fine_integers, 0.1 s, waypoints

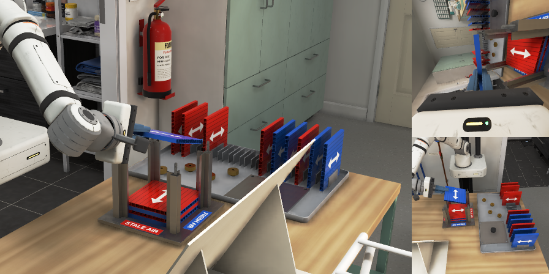R 658 -74 201, -3 95 -32, 1 -32 -95, 8. Base. Camera 1337 -1061 643, -45 82 -35, 87 49 3
65797,-7376,20082,-18984,-330,210,807,0,0,0

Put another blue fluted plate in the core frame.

65616,-7230,14792,-18985,-333,208,539,0,0,0
